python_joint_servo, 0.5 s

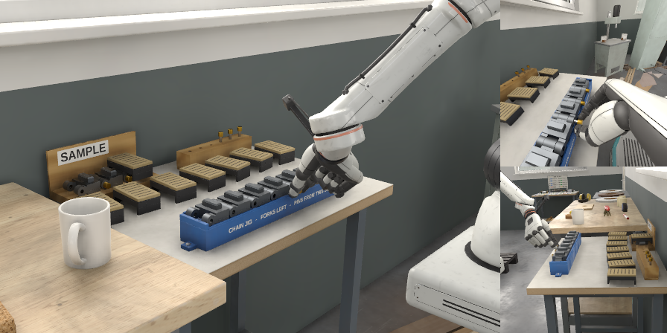R joints -47 2 135 -78 80 162, 477 127 64, 60 -1 -80, -1 -100 0, 3, tips 21 48 177, 23 81 178, 9 64 89, -14 61 80, -31 59 72. Torso joints 430. Base. Camera -287 1168 538, 63 -71 -32, -75 -66 2
arm.servo_j([-0.814, 0.029, 2.358, -1.364, 1.388, 2.825])
arm.gripper.move(0.003)
arm.move_thumb(0.021, 0.048, 0.177)
arm.move_index(0.023, 0.081, 0.178)
arm.move_middle(0.009, 0.064, 0.089)
arm.move_ring(-0.014, 0.061, 0.080)
arm.move_little(-0.031, 0.059, 0.072)
torso.move(0.430)
base.move(0.000, 0.000, 0.000)

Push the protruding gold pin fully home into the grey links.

arm.gripper.move(0.022)
arm.move_thumb(0.021, 0.034, 0.177)
arm.move_index(0.021, 0.097, 0.178)
arm.move_middle(0.009, 0.063, 0.094)
arm.move_ring(-0.014, 0.058, 0.089)
arm.move_little(-0.031, 0.057, 0.077)
